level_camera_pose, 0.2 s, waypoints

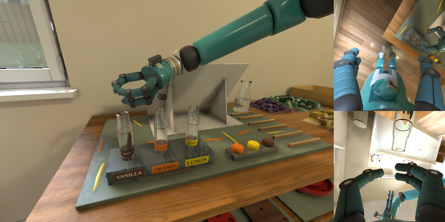R -113 74 295, -76 33 -56, 64 22 -74, 21, tips 0 -20 130, 12 19 130, -12 18 131. L -222 -136 153, -1 100 0, 70 0 72, 126, tips 0 75 145, 12 -74 147, -12 -74 147. Base. Head -46 21. Camera 292, 0 36 93, 100 0 0
R472519324424533444564522426021t500500500i500500500m500500500 L444466288499600500570500572126t500500500i500500500m500500500 B500500500 E500500

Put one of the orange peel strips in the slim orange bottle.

R471517327430546446569525432021t500499500 E501500
